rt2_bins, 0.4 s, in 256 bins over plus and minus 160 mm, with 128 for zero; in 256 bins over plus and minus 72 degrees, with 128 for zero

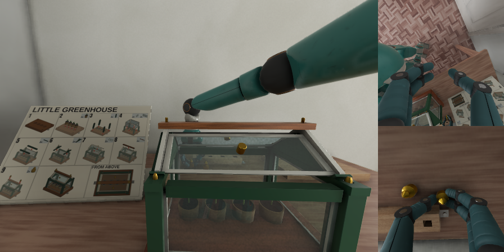R 579 -382 16, 0 0 -100, 64 77 0, 14, tips 0 -15 145, 12 16 146, -12 15 146. L 314 256 313, -1 0 -100, 97 25 -1, 28, tips 0 23 146, 12 -22 146, -12 -22 147. Base. Head -38 8. Camera 181 -57 247, 78 -61 -14, -61 -79 0

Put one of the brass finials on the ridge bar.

0 128 128 131 128 128 128 255 128 133 124 128 123 124 128 124 125 128 128 128 128 128 128 198 128 128 128 128 128 128 128 128 128 128 128 128 128 128
